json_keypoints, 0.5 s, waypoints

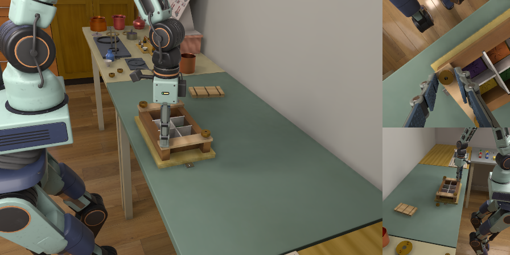R 339 -117 91, 0 0 -100, 35 94 0, 36. Base. Camera 98 -816 564, 36 78 -51, 92 -38 6
{"arm": {"points": [338.5, -117.0, 210.8, 328.8, -142.9, 90.8, 348.3, -91.0, 90.8]}, "base": [0.0, 0.0, 0.000]}

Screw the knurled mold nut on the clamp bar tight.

{"arm": {"points": [339.1, -117.0, 210.8, 348.7, -143.1, 90.8, 329.3, -91.0, 90.8]}, "base": [0.1, 0.0, 0.000]}
